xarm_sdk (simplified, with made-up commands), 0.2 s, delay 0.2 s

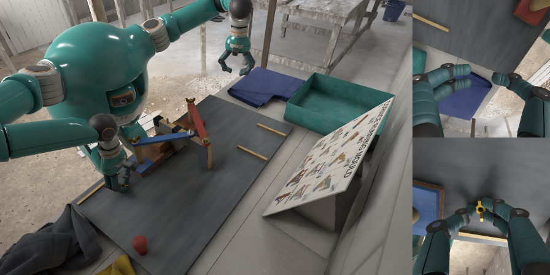R 350 -232 29, 0 -2 -100, 28 -96 2, 7, tips 0 -16 146, 12 7 147, -12 8 146. L 428 305 204, 0 -1 -100, -94 -35 1, 28, tips 0 24 129, 12 -22 131, -12 -22 131. Base. Camera 871 -473 686, -45 59 -67, 81 59 -2
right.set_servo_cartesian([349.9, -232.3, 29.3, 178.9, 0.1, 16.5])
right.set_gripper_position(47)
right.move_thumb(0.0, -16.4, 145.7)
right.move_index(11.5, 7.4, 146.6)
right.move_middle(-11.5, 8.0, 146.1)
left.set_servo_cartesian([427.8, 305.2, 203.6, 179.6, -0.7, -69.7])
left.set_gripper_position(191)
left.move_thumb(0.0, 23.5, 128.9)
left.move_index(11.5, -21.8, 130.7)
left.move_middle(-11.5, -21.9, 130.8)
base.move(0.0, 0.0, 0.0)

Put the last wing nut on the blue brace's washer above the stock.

right.set_servo_cartesian([352.8, -227.6, 63.3, 178.4, 0.3, 16.4])
right.set_gripper_position(0)
right.move_thumb(0.0, -5.1, 141.4)
right.move_index(11.5, 1.8, 144.3)
right.move_middle(-11.5, 2.2, 144.1)
left.set_servo_cartesian([428.0, 304.7, 203.7, 179.6, -0.7, -69.7])
left.set_gripper_position(194)
left.move_thumb(0.0, 23.4, 128.9)
left.move_index(11.5, -21.9, 130.8)
left.move_middle(-11.5, -22.2, 130.9)
base.move(0.2, -0.1, 0.0)
